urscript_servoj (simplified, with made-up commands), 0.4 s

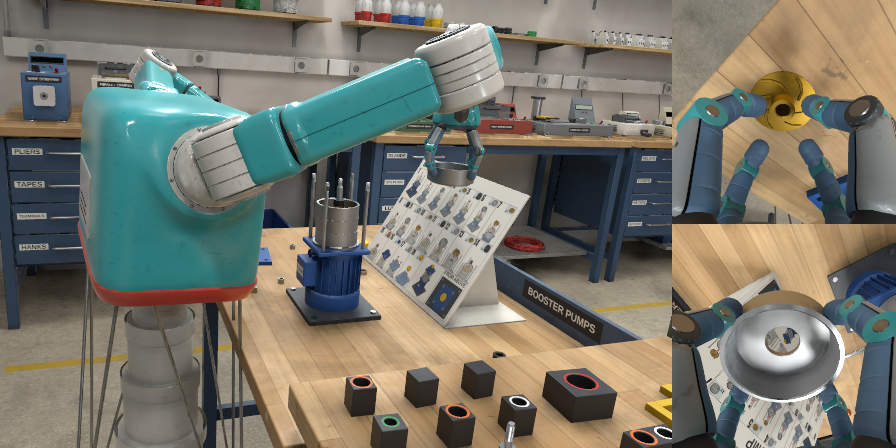R joints 114 56 -83 89 116 -95 -45, 482 -183 314, 0 0 -100, -20 98 0, 78, tips 0 -47 123, 44 0 123, 0 45 123, -46 0 123. L joints 81 107 -105 125 -91 57 28, 310 475 49, 0 0 -100, 100 -7 0, 39, tips 0 26 123, 26 0 123, 0 -26 123, -26 0 123. Torso joints 350. Base. Camera -183 -1047 498, 44 86 -27, 90 -44 7
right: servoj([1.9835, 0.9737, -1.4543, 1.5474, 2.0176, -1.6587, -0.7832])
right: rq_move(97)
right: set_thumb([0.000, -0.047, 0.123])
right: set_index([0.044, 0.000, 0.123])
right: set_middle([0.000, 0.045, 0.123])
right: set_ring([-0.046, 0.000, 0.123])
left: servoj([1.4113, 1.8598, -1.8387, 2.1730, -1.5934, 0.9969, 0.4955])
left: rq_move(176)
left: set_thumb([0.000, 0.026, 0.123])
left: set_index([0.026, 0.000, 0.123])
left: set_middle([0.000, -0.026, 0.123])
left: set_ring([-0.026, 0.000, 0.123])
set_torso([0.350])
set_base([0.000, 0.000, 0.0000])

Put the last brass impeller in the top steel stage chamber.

right: servoj([2.1019, 0.8883, -1.4391, 1.6875, 2.1281, -1.6157, -0.3943])
right: rq_move(127)
right: set_thumb([0.000, -0.036, 0.122])
right: set_index([0.019, 0.002, 0.118])
right: set_middle([0.000, 0.021, 0.118])
right: set_ring([-0.020, 0.002, 0.118])
set_base([0.000, 0.000, 0.0002])
